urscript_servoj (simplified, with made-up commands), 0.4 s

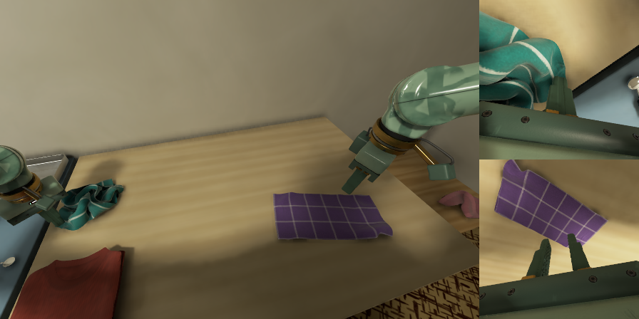R joints -29 140 30 114 134 -58 17, 493 -247 942, 10 10 -99, -69 72 1, 28. L joints 55 69 -49 88 105 -102 97, 491 485 793, 2 2 -100, -78 62 0, 0. Torso joints 240. Base. Head 0 42. Camera 193 0 1281, 74 0 -67, 0 -100 0
right: servoj([-0.5003, 2.4513, 0.5216, 1.9812, 2.3402, -1.0157, 0.3047])
right: rq_move(190)
left: servoj([0.9670, 1.1961, -0.8627, 1.5352, 1.8335, -1.7824, 1.7008])
left: rq_move(255)
set_torso([0.240])
set_base([0.000, 0.000, 0.0000])
set_head([0.0008, 0.7322])

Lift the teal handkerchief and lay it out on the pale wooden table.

right: servoj([-0.5000, 2.4523, 0.5221, 1.9811, 2.3409, -1.0161, 0.3054])
left: servoj([0.9061, 1.2739, -0.8667, 1.6539, 1.8337, -1.7219, 1.7353])
set_base([0.000, 0.000, -0.0003])
